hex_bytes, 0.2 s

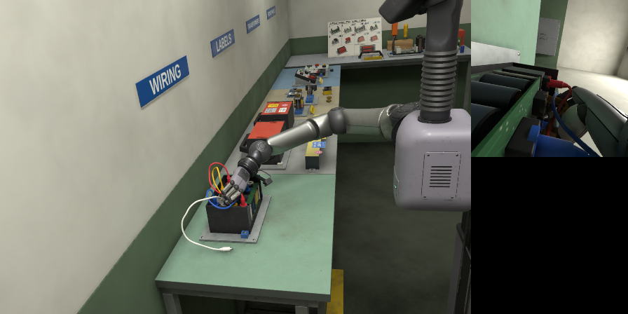R -106 583 1006, -76 62 -18, 2 -26 -97, 0, tips 3 34 88, 16 45 92, 5 39 52, -9 37 47. Base. Camera 1523, -5 40 91, 99 12 0

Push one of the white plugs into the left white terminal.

7AF8257B6800800800FFF7FF7F280D7F380B81A800800800800800800800800800
